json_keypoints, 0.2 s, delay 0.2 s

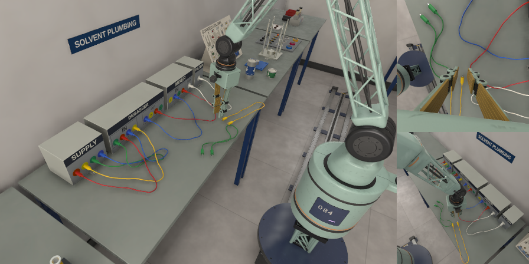R -7 -616 900, 2 -1 -100, -39 -92 0, 30. Camera 959 -192 1651, -67 -37 -65, -52 85 5
{"arm": {"points": [-9.3, -614.5, 1019.8, 2.5, -592.5, 899.8, -17.2, -638.8, 899.9]}}

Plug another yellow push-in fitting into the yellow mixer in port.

{"arm": {"points": [-51.6, -602.9, 1018.7, -43.4, -579.2, 898.6, -59.6, -626.9, 898.7]}}
